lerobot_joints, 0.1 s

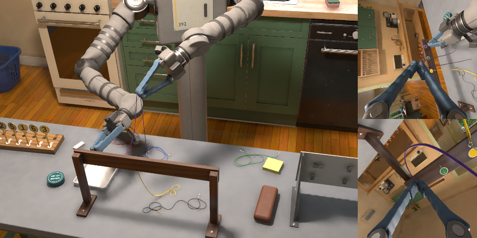R joints 48 46 -56 88 -3 -79 -38, 752 -469 1022, 83 -56 -4, 50 71 50, 1. L joints 104 -7 -104 50 137 -26 70, 704 -298 1185, 40 -82 -41, -10 40 -91, 0. Camera 1907 -356 1965, -79 12 -60, 18 98 -5
{"right_j1.pos": 47.6, "right_j2.pos": 46.4, "right_j3.pos": -55.6, "right_j4.pos": 88.2, "right_j5.pos": -2.8, "right_j6.pos": -79.4, "right_j7.pos": -38.4, "right_grip.pos": 1, "left_j1.pos": 103.5, "left_j2.pos": -7.4, "left_j3.pos": -103.5, "left_j4.pos": 50.2, "left_j5.pos": 136.7, "left_j6.pos": -26.3, "left_j7.pos": 69.6, "left_grip.pos": 0}

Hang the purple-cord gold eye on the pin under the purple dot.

{"right_j1.pos": 48.2, "right_j2.pos": 45.4, "right_j3.pos": -55.7, "right_j4.pos": 87.4, "right_j5.pos": -2.8, "right_j6.pos": -79.5, "right_j7.pos": -38.8, "right_grip.pos": 0, "left_j1.pos": 103.5, "left_j2.pos": -7.4, "left_j3.pos": -103.5, "left_j4.pos": 50.2, "left_j5.pos": 136.7, "left_j6.pos": -26.4, "left_j7.pos": 69.6, "left_grip.pos": 0}
